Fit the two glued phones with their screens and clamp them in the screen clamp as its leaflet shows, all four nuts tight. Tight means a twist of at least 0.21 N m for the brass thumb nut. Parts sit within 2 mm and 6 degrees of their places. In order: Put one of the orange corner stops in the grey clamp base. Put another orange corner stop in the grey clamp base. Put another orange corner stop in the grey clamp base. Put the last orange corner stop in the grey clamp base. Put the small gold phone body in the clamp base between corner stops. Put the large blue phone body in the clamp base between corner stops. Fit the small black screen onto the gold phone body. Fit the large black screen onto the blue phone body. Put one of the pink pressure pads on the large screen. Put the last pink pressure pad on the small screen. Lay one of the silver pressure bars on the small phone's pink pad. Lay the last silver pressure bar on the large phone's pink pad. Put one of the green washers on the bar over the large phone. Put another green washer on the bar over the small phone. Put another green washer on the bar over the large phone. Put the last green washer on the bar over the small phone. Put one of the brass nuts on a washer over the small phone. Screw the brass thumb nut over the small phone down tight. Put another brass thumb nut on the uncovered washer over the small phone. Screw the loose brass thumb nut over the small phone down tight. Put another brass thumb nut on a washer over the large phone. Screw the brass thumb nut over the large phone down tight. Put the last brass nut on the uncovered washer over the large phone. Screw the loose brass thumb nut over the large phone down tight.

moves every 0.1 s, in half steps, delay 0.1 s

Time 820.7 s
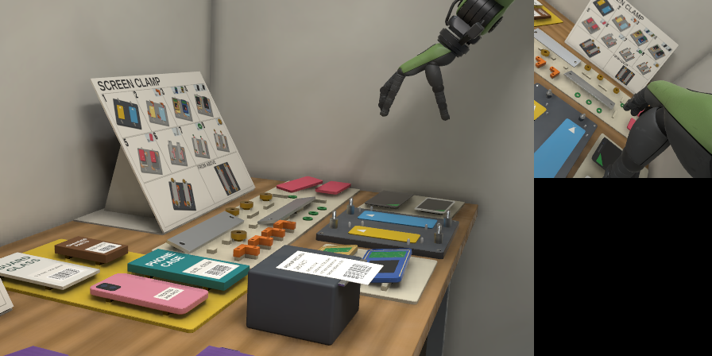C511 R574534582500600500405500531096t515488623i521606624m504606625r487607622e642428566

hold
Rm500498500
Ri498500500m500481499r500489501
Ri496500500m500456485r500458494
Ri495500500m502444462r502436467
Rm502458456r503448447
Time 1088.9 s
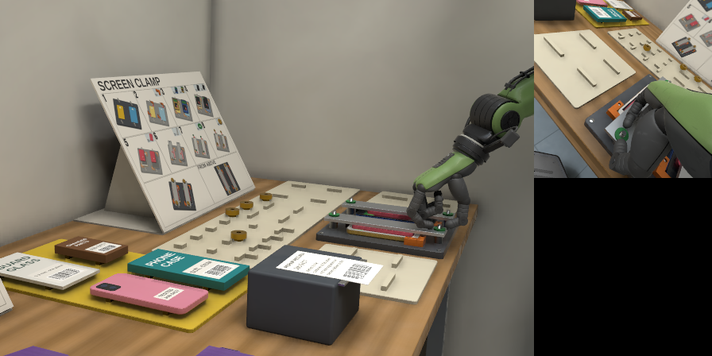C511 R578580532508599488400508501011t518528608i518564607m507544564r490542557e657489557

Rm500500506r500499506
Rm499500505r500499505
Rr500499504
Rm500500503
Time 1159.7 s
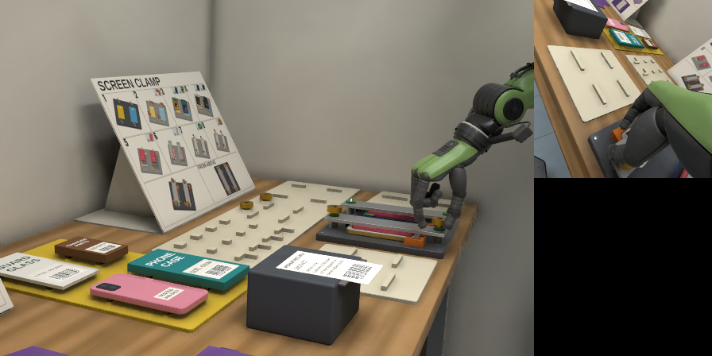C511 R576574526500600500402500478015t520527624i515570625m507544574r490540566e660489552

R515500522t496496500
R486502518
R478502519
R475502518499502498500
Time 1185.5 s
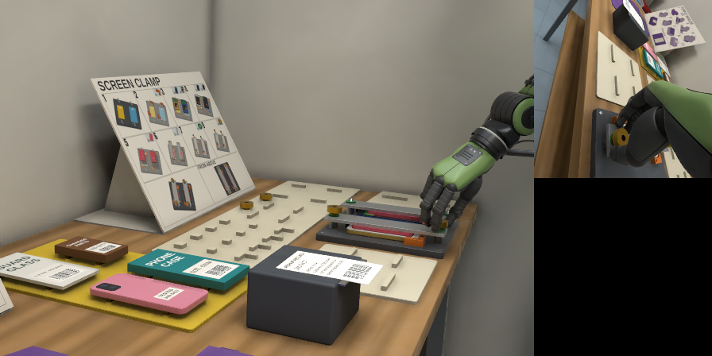C511 R579575531479594526420498440025t515527625i523568625m506566625r490540566e663486552

Rt500499500i500496501m500501500
Rt501514496i499495498m500493497r500500499
Rt501513497i500497498m500494498r500500497
R501500502499502498500t501509498m500495499
R498498501492512495500t501509498i500499500m500494498r500500497
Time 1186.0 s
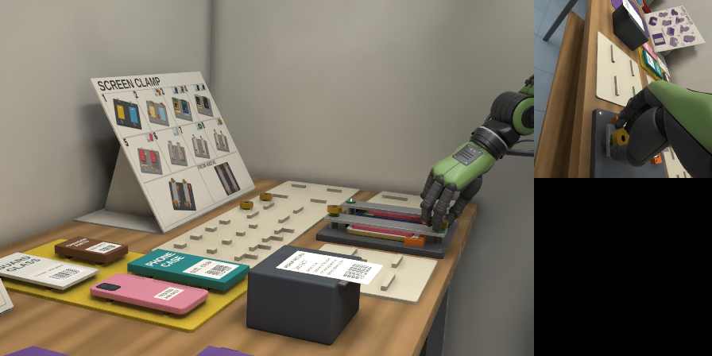C511 R579575531479594525420498440021t515529624i523564625m506565625r490541565e663486552

R496498501485522489500t501509498i500498500
R494500502480528488500t501511497m499492497r500501498
R496500501479530489500t502512497i499497499
R496498501479530491500t503513497i499496499
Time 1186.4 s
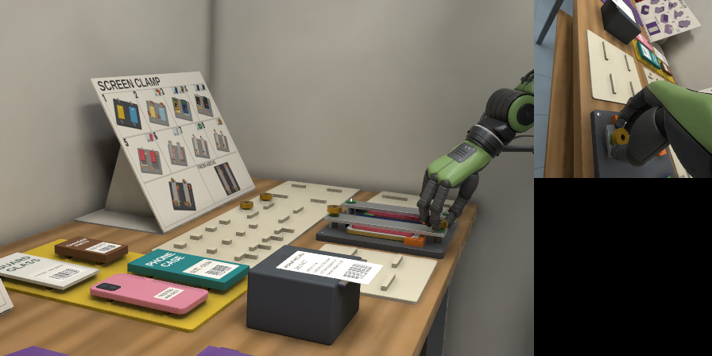C511 R579575531487597519413498450021t514529624i524565625m507565625r490541562e662486554

R496498501479528491500t504514496m500492497r500500499
R496500501480528493500t505515496i499495499
R496500501478530494500t506516496m500491497
R497500503478530494500t507517495i499495498
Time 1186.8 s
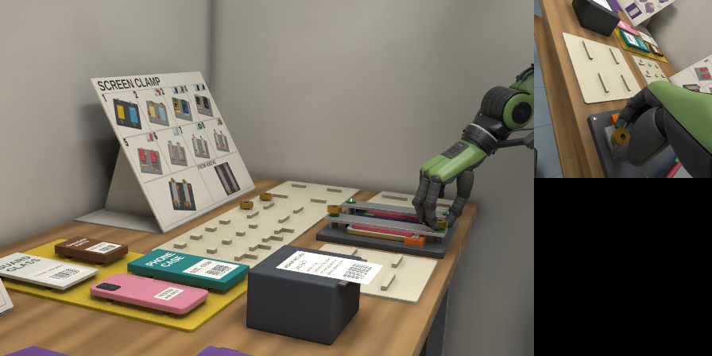C511 R579575531496600506405498469019t512529624i524564625m506564625r490541561e661486556

R497500503479528495500t508519494i499495498m499490496
R497500503480526497500
R498500501482522498500t510521493i499493498m499488495r500500499
R498500501482520498500
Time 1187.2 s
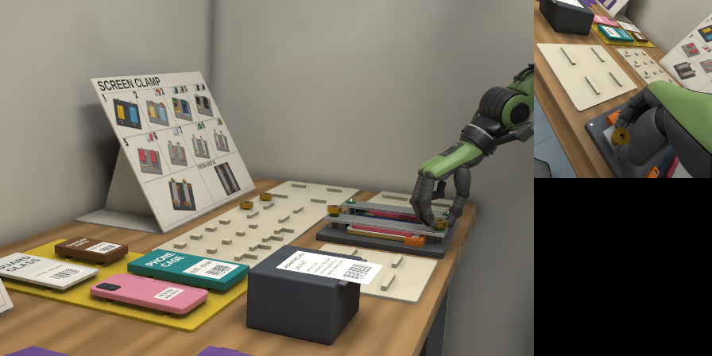C511 R579575531499600491401498489019t510530624i523564624m506564625r490541561e660486559

R497500503482520498500t511523492i499492498m500487495
R497502503483520500500
R499502503483518500500t509525491i498492497m499486494r500501499
R499502503487512501500
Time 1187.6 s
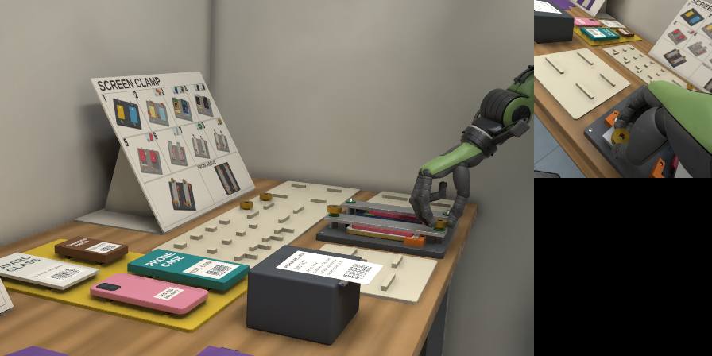C511 R579575531498598480400498503018t514530624i524563625m507565625r490541560e660485561

Rt508526490i498491497m499484493
Rt508527489r500500499
Rt508528489i498490497m499483493
Rt506522493i498492498m499487495
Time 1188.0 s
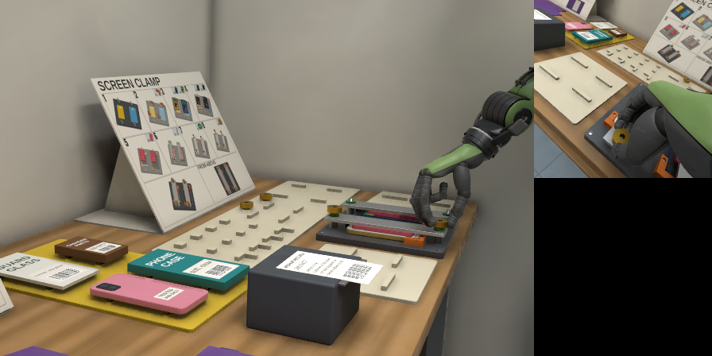C511 R579575531496597474400498508018t514531624i524563625m507565625r490542558e660484562

Rt502507498i499497499m499495498
Rt500499500i500501500m500501500r500500501
Rt500498500i500502500m500502500
Rt501497500i500503500m500503500
Rt501497500i500504500m500504500
Rt501492500i500509500m500506500r500499503
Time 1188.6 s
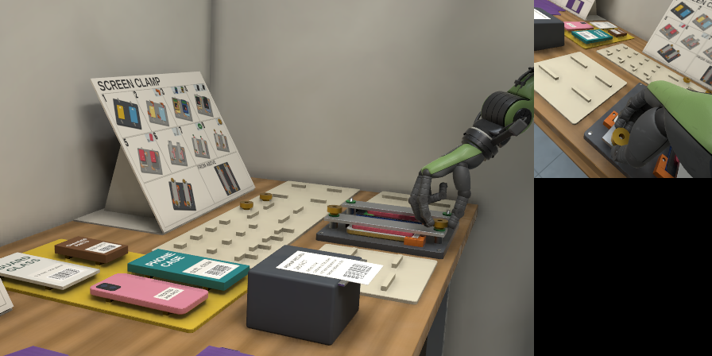C511 R579575532496597474400498508025t514527624i524566625m507568625r490542559e660485562

Rt501494500i500507500r500499505
Ri500504500r500499505
Rr500499504
Rm499500500
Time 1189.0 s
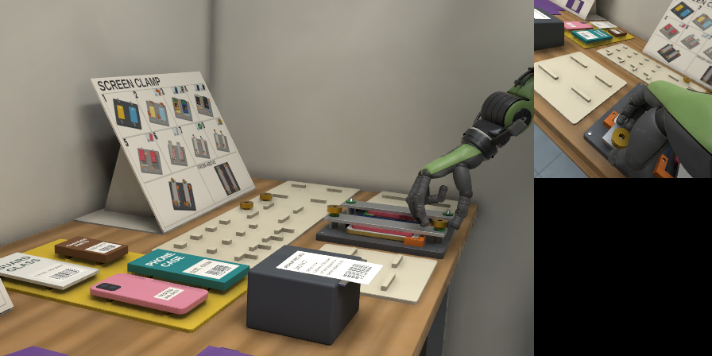C511 R578575532496597474400498508037t515521624i524573625m507573625r490541564e660485562

hold
Rr500500501
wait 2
R500486500
R500474500
R500478500
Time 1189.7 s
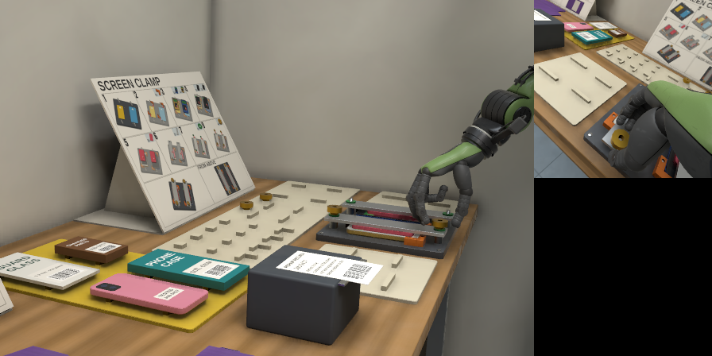C511 R578573531496597474400498508037t515521624i524573625m506573625r490540566e660484562

hold
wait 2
Rt500499501i500502501m500499500
Rt500492502i499510502m500491496
Rt500481502i496520502m499478479
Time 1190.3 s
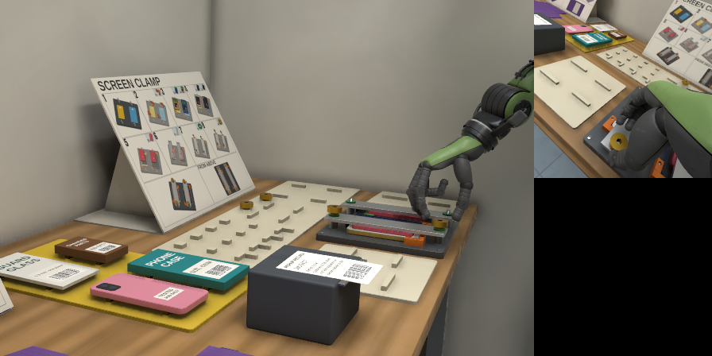C511 R578571531496597474400498508038t515520624i524573625m506573625r490540566e661483563

Rt500473499i495524499m500472460
R500500500500500500500t500475497i494522497m501481456
Ri495514497
Rm500498491
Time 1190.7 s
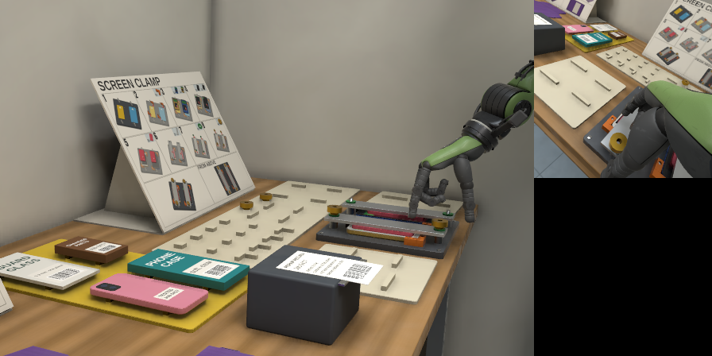C511 R578571531496597474400498508062t515495625i519599626m506544587r490540566e661483563

Rm500500497
Rm500500498
B500500495
B500500481
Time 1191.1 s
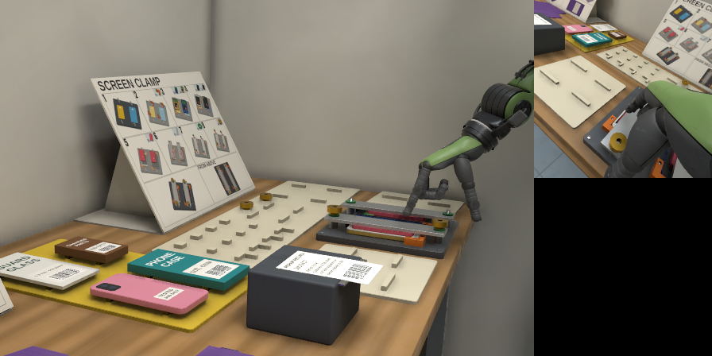C511 R578571532496597474400498508071t515488623i516604624m506543575r490540566e661483563

B500500462
B500500447
B500500440
B500500443
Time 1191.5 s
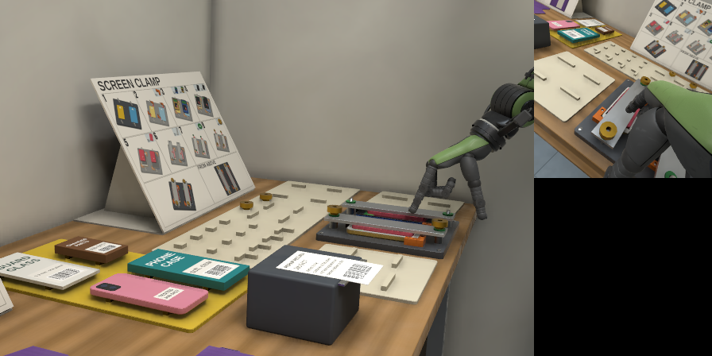C511 R583571537493597475402498519071t515488623i516604624m506543574r490540566e667483561

B500500455
B500500473
hold
hold
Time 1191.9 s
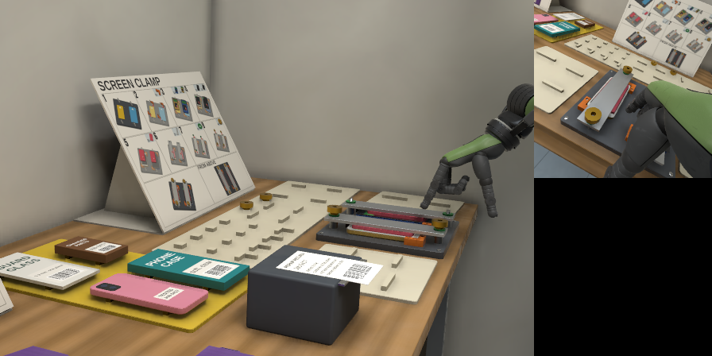C511 R589571543491596475405498530071t515488623i516604624m506543574r490540566e676483556

hold
B500500499
hold
hold
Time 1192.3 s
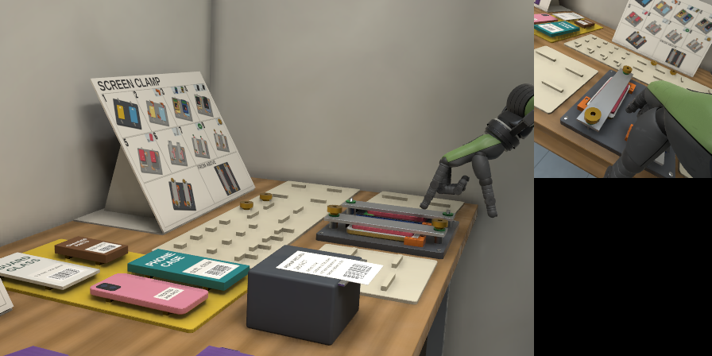C511 R589571543491597476405498530071t515488623i516604624m506543574r490540566e676483556

hold
hold
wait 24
R476488511504496502500t500505501i499498500
R449480525508494502500t500514501i499490501
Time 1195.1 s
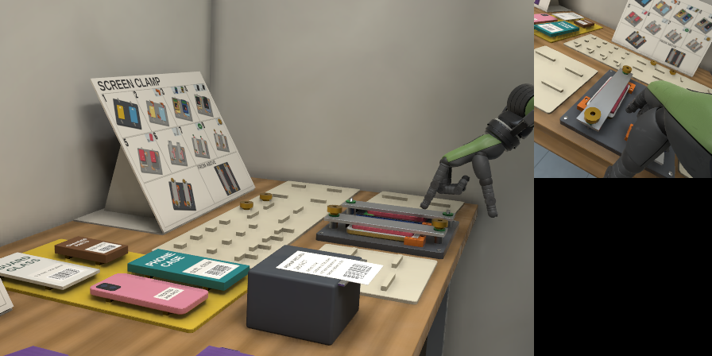C511 R589571543491597476405498530071t515488623i516604624m506543574r490540566e676483556

R419484538511494502500t500516501i500488501
R403496546514498503500t500513500i500490500
R393500549516500502500t500513500i500491499
R391500550514504500500t500514500i500489500
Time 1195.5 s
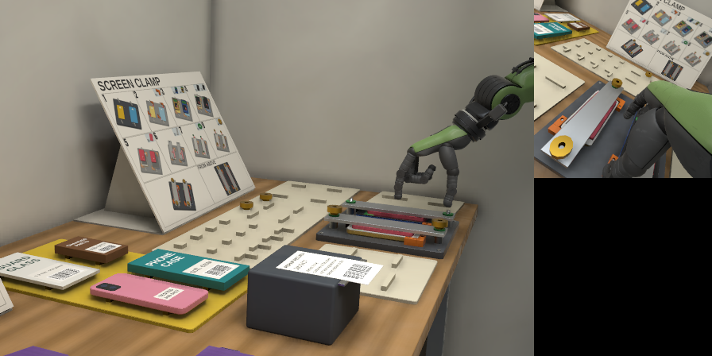C511 R572569551490598483404494526047t515505624i515591626m506543574r490540566e667488563

R390500548513508498500t500514500i500488500
R391502550513510498500t500510500i500488500
R390500551512510497500t500502500i500496500
R388500552511512498500t501514497i502485497m500500498r500500498
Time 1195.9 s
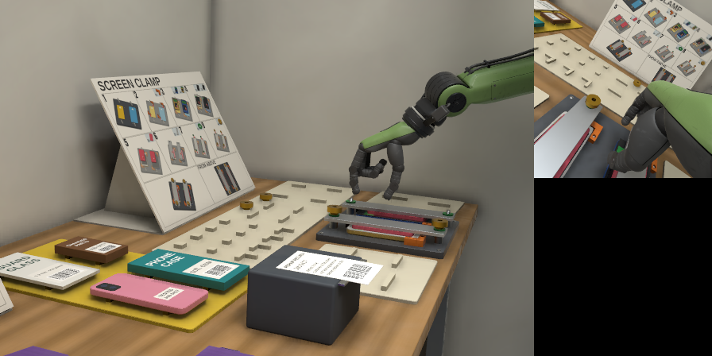C511 R550569561490599493405493531025t515519624i515576625m506543574r490540566e650498565

R390498551509512496500t500499500i500498500m500501500r499500500
R392498552509512496500t501512498i501485497m500500499r500500499
R391496553508514494500t500495501i499504501m500500501r500500501
R391498553505514494500t500497501
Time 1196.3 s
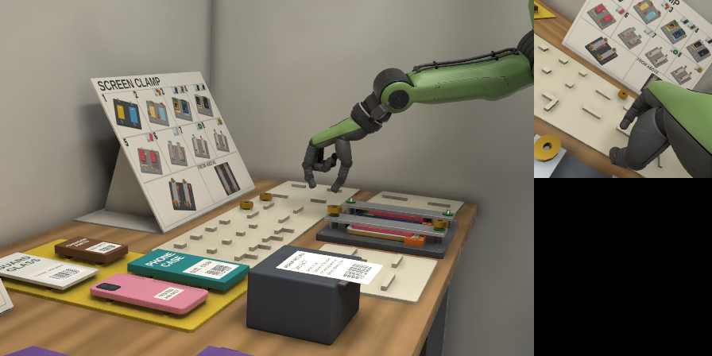C511 R528569572493600500408493538013t515527623i516566624m506544573r490540565e629505565

R391496553505514494500
R395496552503512493500
R406498547501510494500
R421506540501508494500
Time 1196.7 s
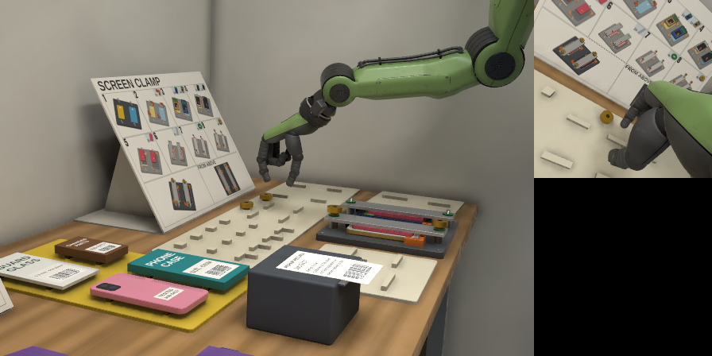C511 R506569582498600503412497547021t515522624i515572625m506543574r490540566e604505564

R449520528
R477530516499502498500
R497524507
hold
